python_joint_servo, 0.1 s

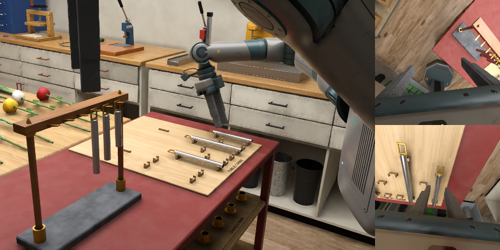R joints 124 83 -127 96 -72 104 -142, 396 -586 70, -35 17 -92, -43 -90 -1, 38. L joints 133 27 -106 72 -56 106 -111, 620 204 418, 0 0 -100, 42 -91 0, 128. Torso joints 670. Base. Camera 431 755 550, 6 -94 -35, -100 -8 5
right.servo_j([2.161, 1.449, -2.221, 1.667, -1.265, 1.816, -2.481])
right.gripper.move(0.038)
left.servo_j([2.315, 0.477, -1.850, 1.248, -0.972, 1.851, -1.942])
left.gripper.move(0.128)
torso.move(0.670)
base.move(0.000, 0.000, 0.000)

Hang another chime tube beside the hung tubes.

right.servo_j([2.153, 1.452, -2.222, 1.676, -1.278, 1.810, -2.478])
base.move(0.000, 0.000, 0.001)
